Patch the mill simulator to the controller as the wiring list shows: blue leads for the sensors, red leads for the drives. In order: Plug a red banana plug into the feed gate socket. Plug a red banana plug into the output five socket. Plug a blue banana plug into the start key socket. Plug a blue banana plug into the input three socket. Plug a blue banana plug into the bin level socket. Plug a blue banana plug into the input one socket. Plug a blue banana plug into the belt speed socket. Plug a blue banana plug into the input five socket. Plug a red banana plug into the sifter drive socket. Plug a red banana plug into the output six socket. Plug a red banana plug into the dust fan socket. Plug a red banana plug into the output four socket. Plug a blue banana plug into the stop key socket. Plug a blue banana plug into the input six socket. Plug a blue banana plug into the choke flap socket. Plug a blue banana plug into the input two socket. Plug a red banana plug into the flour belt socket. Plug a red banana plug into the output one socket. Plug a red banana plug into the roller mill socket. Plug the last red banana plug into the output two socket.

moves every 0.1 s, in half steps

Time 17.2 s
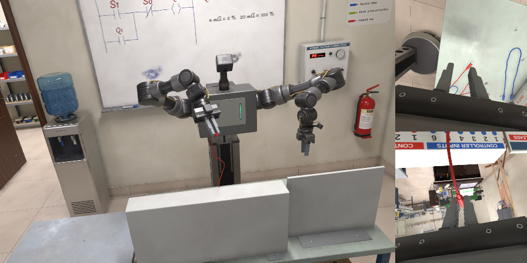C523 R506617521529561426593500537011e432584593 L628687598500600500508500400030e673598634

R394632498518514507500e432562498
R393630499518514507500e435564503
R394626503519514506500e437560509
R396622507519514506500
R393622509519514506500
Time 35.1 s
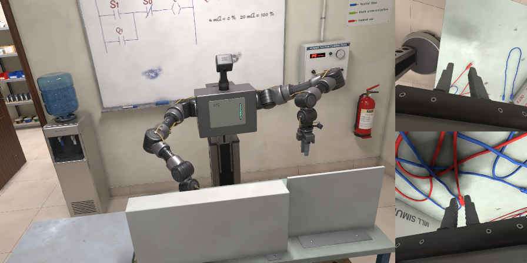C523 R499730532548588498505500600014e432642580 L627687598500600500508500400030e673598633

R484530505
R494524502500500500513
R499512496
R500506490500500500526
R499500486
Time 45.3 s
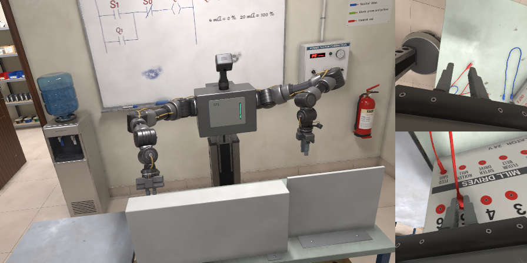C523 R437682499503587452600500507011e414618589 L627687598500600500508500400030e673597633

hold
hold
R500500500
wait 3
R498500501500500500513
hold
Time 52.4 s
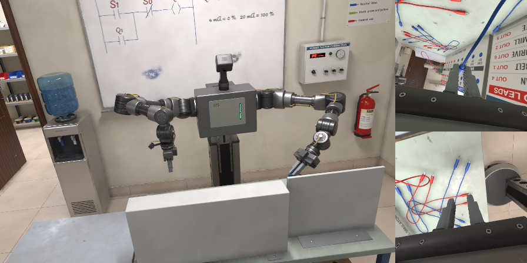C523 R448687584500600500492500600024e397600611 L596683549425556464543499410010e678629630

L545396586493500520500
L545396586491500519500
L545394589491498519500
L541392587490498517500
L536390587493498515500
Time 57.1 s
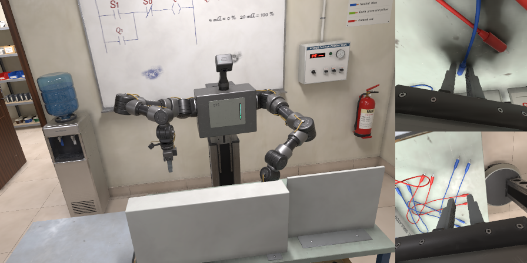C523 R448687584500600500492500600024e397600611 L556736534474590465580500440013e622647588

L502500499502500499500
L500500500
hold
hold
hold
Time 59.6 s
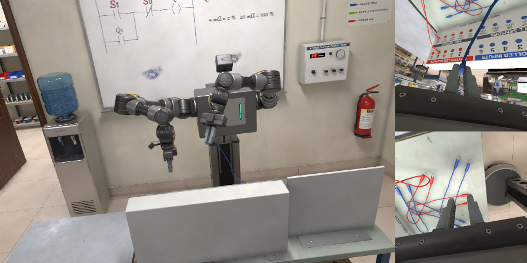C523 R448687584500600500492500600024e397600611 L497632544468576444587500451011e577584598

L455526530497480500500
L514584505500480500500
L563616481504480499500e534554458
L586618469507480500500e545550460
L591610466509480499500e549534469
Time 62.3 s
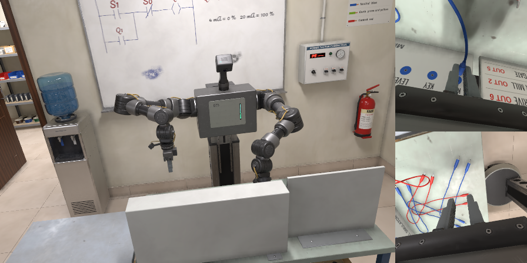C523 R448687584500600500492500600024e397600611 L560714514503587451600500506011e603631584

L501498494
L503498490498498501500
L503498488
L502500489
L501500487
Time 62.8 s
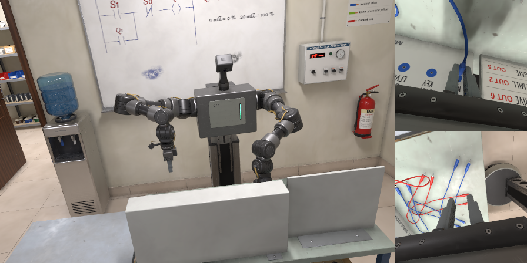C523 R448687584500600500492500600024e397600611 L561713512503587450600500507011e602631584

L499500488
L501498487
L501498487
L503500488
L502500489
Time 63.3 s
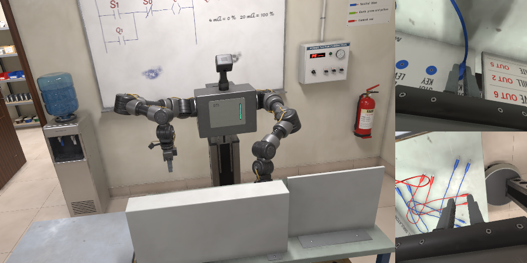C523 R448687584500600500492500600024e397600611 L561713509503587450600500507011e600632583

L501500487
L502498486
L501498484497500500500
L503498483
L503498483
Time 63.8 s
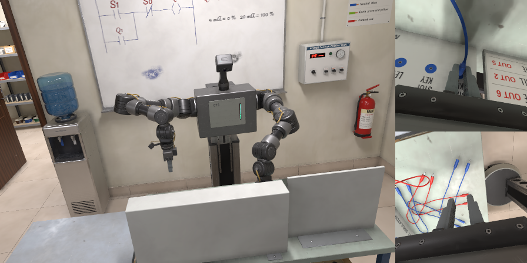C523 R448687584500600500492500600024e397600611 L561713507503587451600500507011e598633583

L503498483
hold
hold
L499500486
L501500487
L500500490
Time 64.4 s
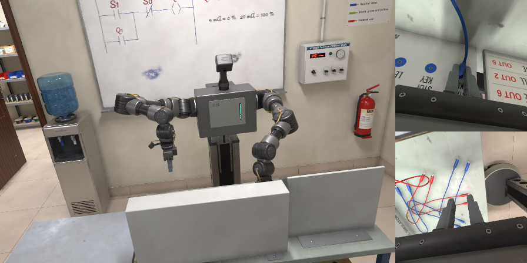C523 R448687584500600500492500600024e397600611 L561713507504587451600500507011e597633583

L501500487
L500498483
L500498480
L502498479
L502498479
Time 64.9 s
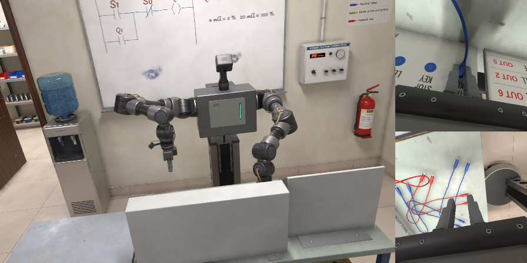C523 R448687584500600500492500600024e397600611 L561714506503587452600500507011e596633583

L502498476
L503498473
hold
L502498476
hold
hold
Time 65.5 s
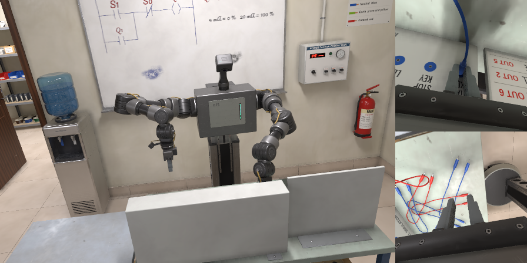C523 R448687584500600500492500600024e397600611 L561713505503588452600500507011e595634583

Re502500499 L502498489e504492499
L501498494
L500498497
hold
hold
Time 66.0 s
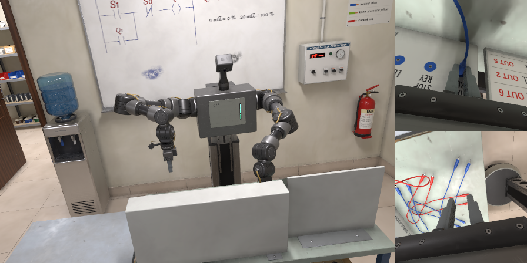C523 R448687584500600500492500600024e397600611 L561714505503587450600500507011e597632583

L500500500500500500500
hold
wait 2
L500500500500500500514
hold
hold
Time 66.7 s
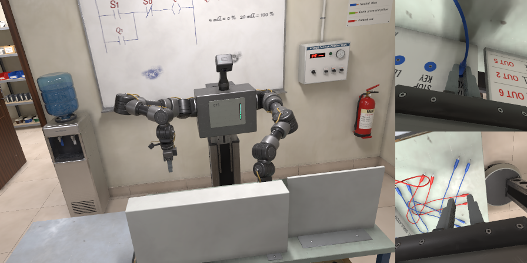C523 R448687584500600500492500600024e397600611 L561714505503587450600500507011e596633583

hold
R503500500500500500504 L500498503
R526508496499500498500 L499482516
R559520489500502497500 L500460534498500501500
R597530484501504492500 L508438559500510500500
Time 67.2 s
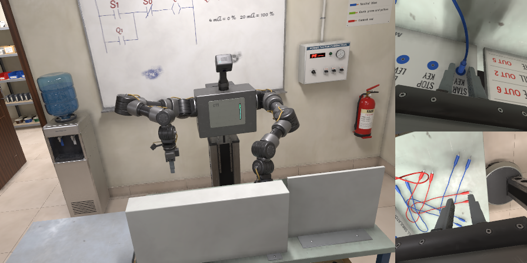C523 R453689583501600500493500600028e400600607 L561710508503586450600500507025e600630583

R622538478501508487500 L522430578504522499500
R637540474500510480500e577522426 L544436591509536499500e620434529
R639542473499512478500e577528432 L566456600512546499500e637446539
R639540473500512476500e574536439 L579472608516556498500
R639540473500514476500e573544444 L583482610518560497500
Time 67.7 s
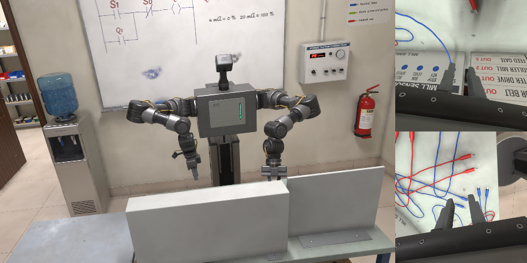C523 R484699577515599500501500600028e419606589 L572697530490589456597499476025e629616590

R639538470498514477500 L583486610518564494500
R639540470498514477500 L584492612519566491500
R639538470498514477500 L587492612521566487500
R638538471496514478500e583556462 L590494613521566485500
R638534471495514479500e592550467 L593496610519566481500
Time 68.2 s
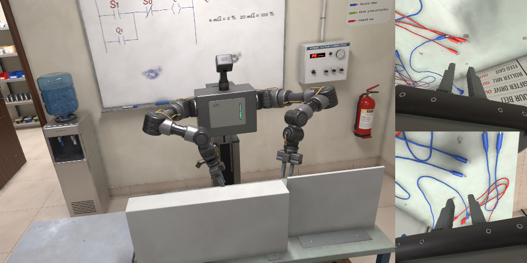C523 R518708570533594496513499599028e439619578 L593694557480596479571499429025e654612606

R638534471496514481500e592550473 L598498607517566480500
R639534473497514482500e601552479 L599492606515564477500
R639532473495514484500 L595482606514560475500
R634534474495512486500 L591476607510556476500
R627538474495510489500 L584472605507550480500e537464567
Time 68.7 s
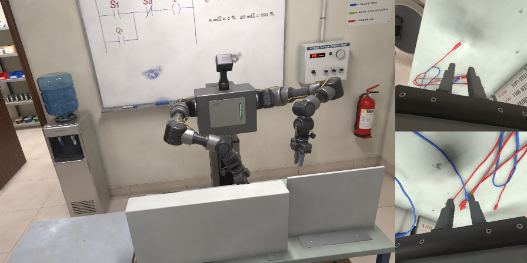C523 R552717563544589490523499597028e464631573 L615691583492600497526499404025e667605621

R602542480497506492500 L573474593505538484500e533460570
R571542485 L558478576505522489500e529470563
R536530488 L535486548504510495500
R512514493
L502498503
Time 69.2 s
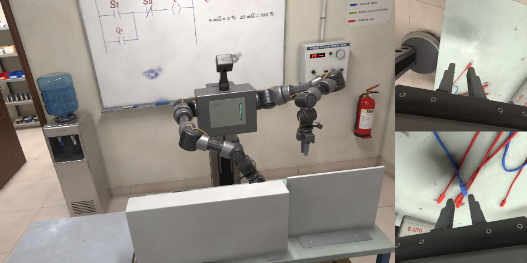C523 R568725560547588488526500597028e479640574 L627687598499600499508500400025e674600634

hold
hold
hold
R506506501499498498493
R508516501498496497500
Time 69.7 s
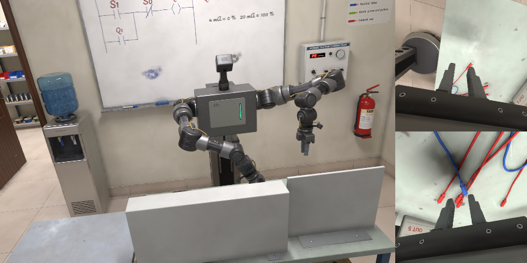C523 R568725560547587488525500597028e478640574 L627687598500600500508500400025e673600633

R515528504498492494500
R518534504499492491500
R516534505499492491500e508528504 L500500500
R510528503e505520504
R504518502
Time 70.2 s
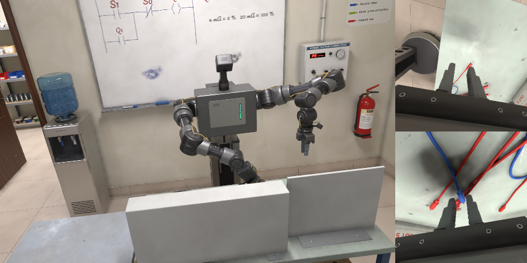C523 R572733561552585489520500598021e480646575 L627687598500600500508500400025e673600633

R500512500
hold
hold
R500500500
R500500500500500500479
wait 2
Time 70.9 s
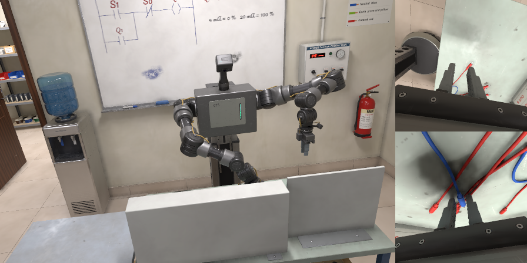C523 R572734561553584489520500598021e480648575 L627687598500600500508500400025e673600633

hold
hold
hold
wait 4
R498498501
hold
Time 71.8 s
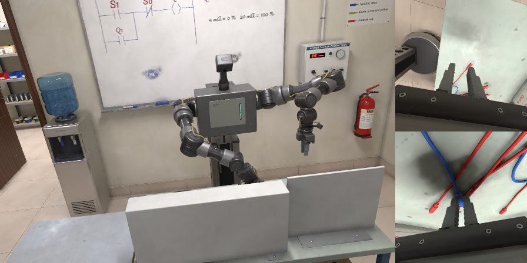C523 R572734561553584489520500598011e480648575 L627687598500600500508500400025e673600633

hold
hold
R492472489500512500500
R483442473500526503500
R463420450503542508500
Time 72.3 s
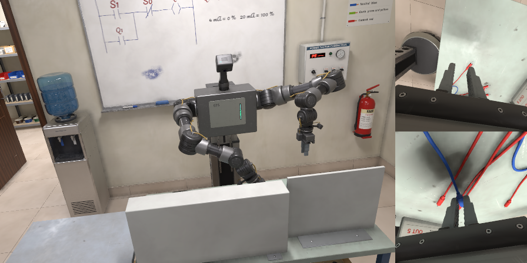C523 R569727558550585484531500595011e478645574 L627687598500600500508500400025e673600633

R450414435505554511500e495430494
R439412420507562512500e499424496
R437412417507568512500e506424498 Le498500501
R433412418506570508500e507436500
R432406421504572505500e501432504
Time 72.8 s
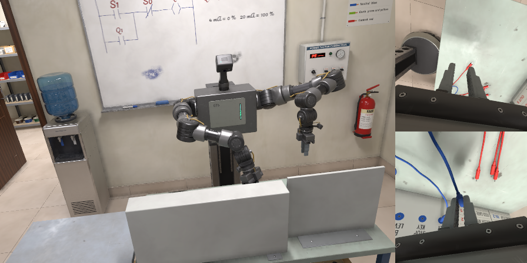C523 R555706539529590467575500566011e477628574 L628687598500600500508500400025e673600633

R429404420498572501500
R432404423493570498500
R436410423490564497500
R442420421492558499500
R457448427494546499500
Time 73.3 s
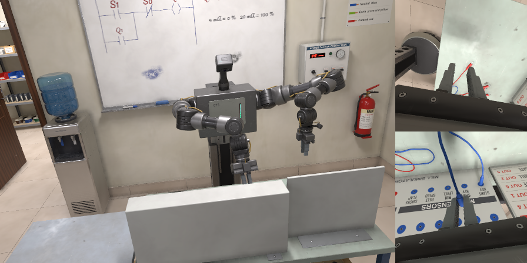C523 R539684519508587452599500517011e477615575 L627687598500600500508500400025e673600633

R475472439497532500500
R490490463498516501500
hold
hold
R498500501500500500500
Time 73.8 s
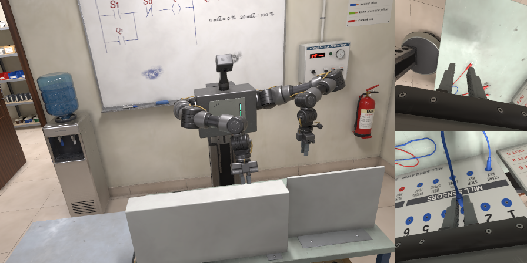C523 R537682513503587450600500507011e483614576 L627687598500600500508500400025e673600633

hold
hold
hold
hold
hold
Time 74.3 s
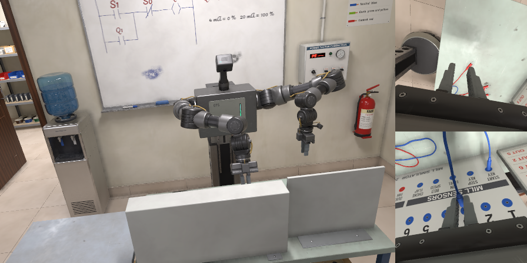C523 R537682513503587451600500507011e483614576 L627687598500600500508500400025e673600633

hold
hold
hold
hold
hold
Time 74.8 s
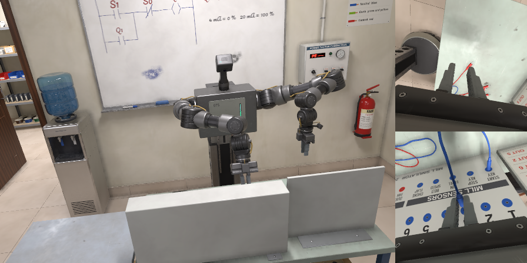C523 R537682513503587451600500507011e483614576 L627687598500600500508500400025e673600633

hold
hold
hold
hold
hold
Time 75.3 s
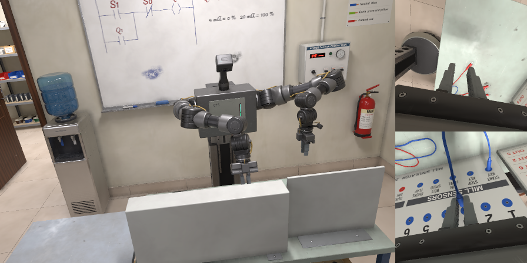C523 R537682513503587451600500507011e483614576 L627687598500600500508500400025e673600633

hold
hold
hold
R500500497
R500498493
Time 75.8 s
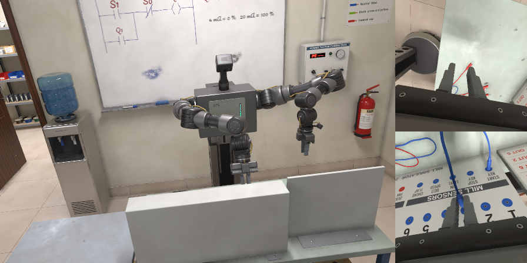C523 R537682513503587451600500507011e483614576 L627687598500600500508500400025e673600633

R500498490
R501498487
R501500487
R501500487
R502500489
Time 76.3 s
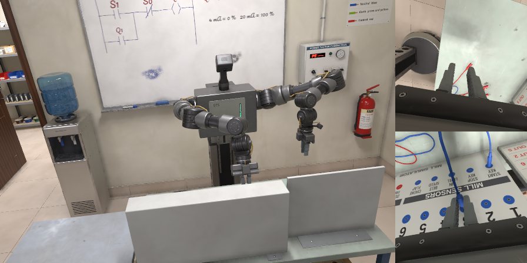C523 R537682510503587451600500507011e485614576 L627687598500600500508500400025e673600633

R502500489
R501500487
R501500487
R501498487
R501498484
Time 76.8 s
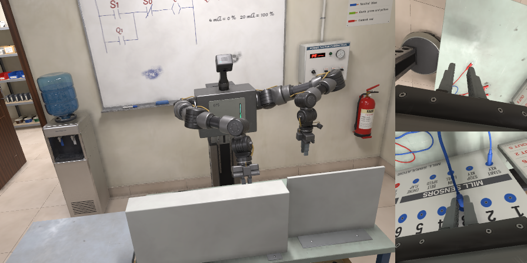C523 R537682507503587452600500507011e487615577 L627687598500600500508500400025e673600633

R500496483
R500496483
R500496483
R500496483
hold
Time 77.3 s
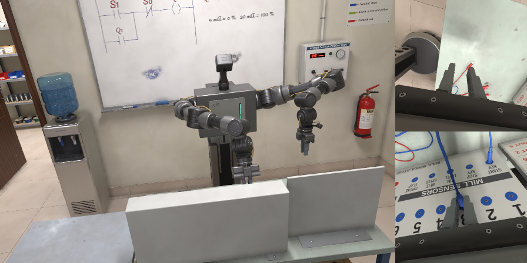C523 R537682506503588452600500507011e490616577 L627687599500600500508500400025e673600633

hold
hold
hold
R500498490
hold
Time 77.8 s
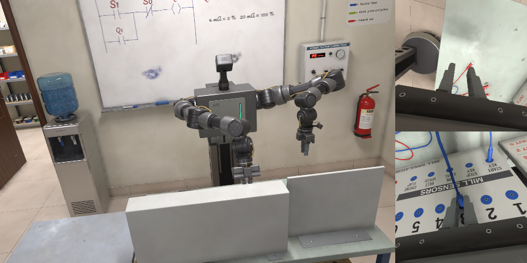C523 R538682505503588452600500507011e490616577 L627687598500600500508500400025e673600633

R498498494
R499498498
R499498496
R499498491
R501498487
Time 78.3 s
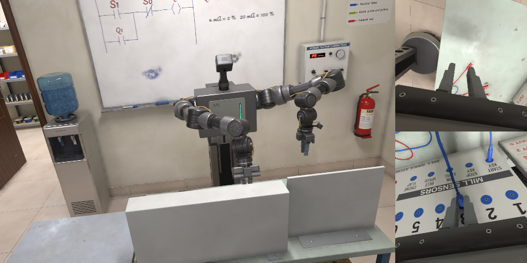C523 R538682505503587452600500507011e490616577 L627687598500600500508500400025e673600633

R500498483
R501498477
R501498474
R500498473
hold
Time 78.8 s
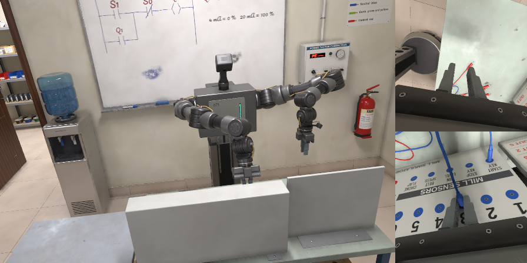C523 R538682504503588453600501507012e493616578 L627687599500600500508500400025e673600633

hold
hold
hold
R501504494500500500500
hold
hold
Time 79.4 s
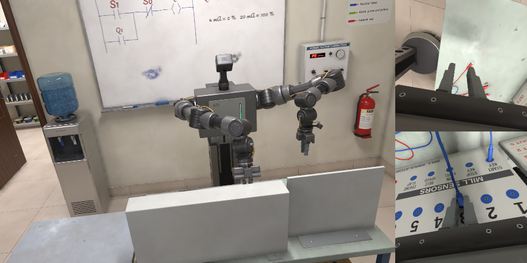C523 R538682504502588453600501507011e493616578 L627687598500600500508500400025e673600633

hold
hold
R500502497500500500500
hold
hold
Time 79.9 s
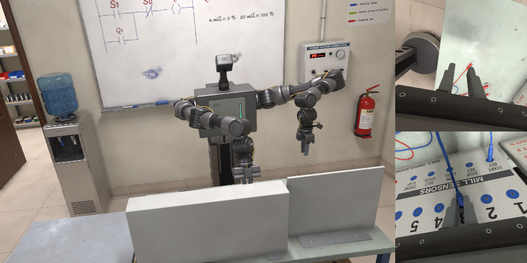C523 R538682504502588453600501507011e493616578 L627687598500600500508500400025e673600633

hold
R500500500
hold
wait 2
R500500500500500500510
R500500500500500500508
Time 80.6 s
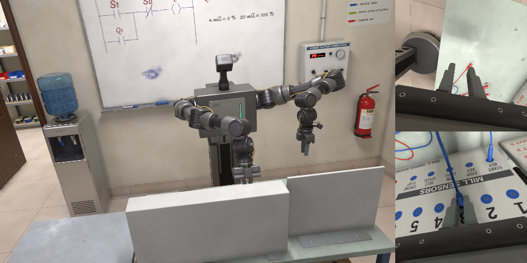C523 R538682504502588453600501507016e493616578 L627687598500600500508500400025e673600633

hold
hold
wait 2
R498500494497500500500
R499498491494502499500
R499498498
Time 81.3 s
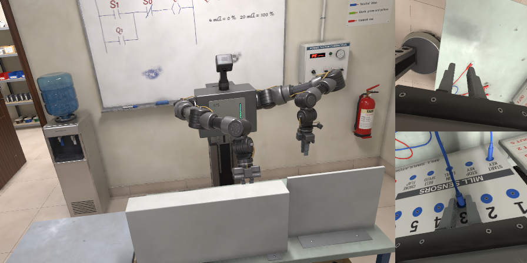C523 R538682504502588452600501506019e492616578 L627687598500600500508500400025e673600633

R498500507496500498500
R497500512
R497500512
R499498508
R501498504
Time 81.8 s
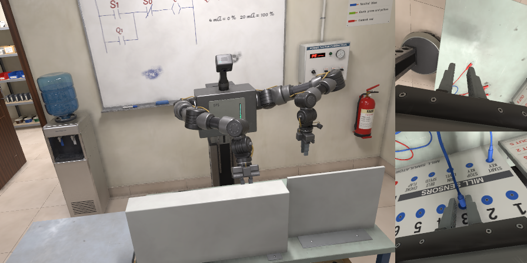C523 R537682506503587450600500507019e488616577 L627687598500600500508500400025e673600633

hold
R500500500500500500481
hold
hold
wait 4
R499500498
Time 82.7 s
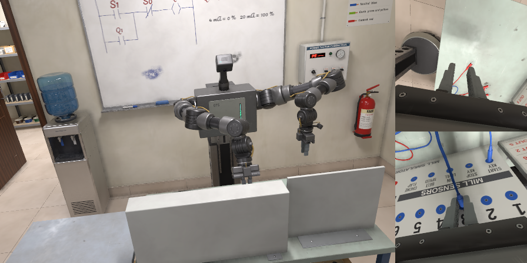C523 R537682506503587451600500507011e488616577 L627687598500600500508500400025e673600633

R499500496
R499500491
R501500487
R500500483
R500500480
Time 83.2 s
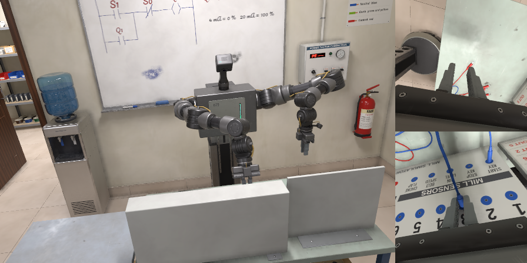C523 R537682506503588452600500507011e490616577 L627687599500600500508500400025e673600633

R500500476
R499500471
R500500470
hold
hold
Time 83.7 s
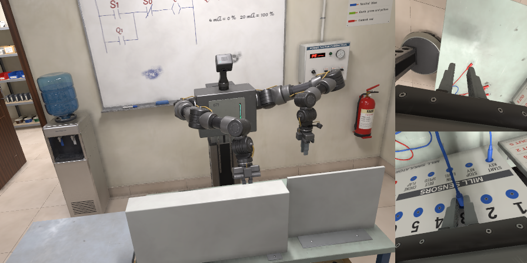C523 R538682504503588453600500507011e492617578 L627687599500600500508500400025e673600633

hold
hold
R499500488
R499500496
R498500497
hold
